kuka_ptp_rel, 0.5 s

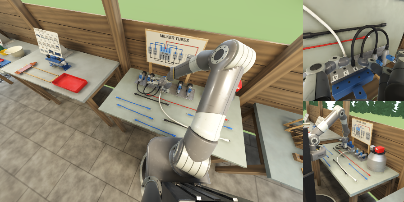R joints 24 42 32 107 -10 24 -66, 652 105 123, 24 33 -91, 44 80 41, 22, tips 0 -24 158, 30 121 160, 0 21 160, -30 122 159. Torso joints 826. Base. Head 2 56. Camera 11 159 863, 56 2 -83, 3 -100 0

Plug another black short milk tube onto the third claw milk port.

PTP_REL {A1 -23.47, A2 -15.12, A3 -21.23, A4 8.12, A5 -3.58, A6 15.90, A7 41.98}
GRIP(24.3)
SET_index({index_x 0.0, index_y 0.9, index_z -0.4})
SET_ring({ring_x 0.0, ring_y 1.1, ring_z 0.0})
